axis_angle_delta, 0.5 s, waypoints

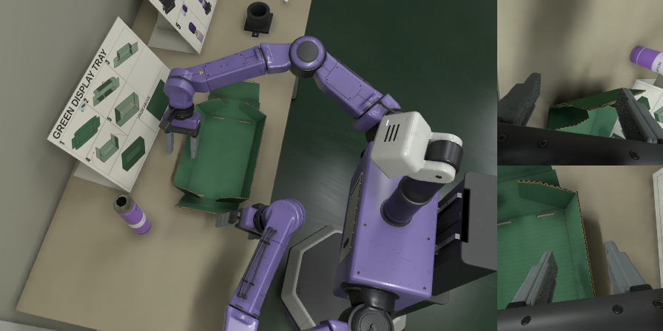R 619 -131 90, -2 50 -87, 100 4 0, 60. L 405 62 109, 59 3 -81, 81 3 59, 94. Base. Camera 266 368 1225, 12 -40 -91, -97 -24 -3

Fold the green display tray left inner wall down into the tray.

right position: -0.7 0.0 -6.4; rotation: -0.64 0.76 0.08 0.3; gripper: 5.4
left position: 0.3 0.1 -4.2
base: 0.0 0.0 0.0
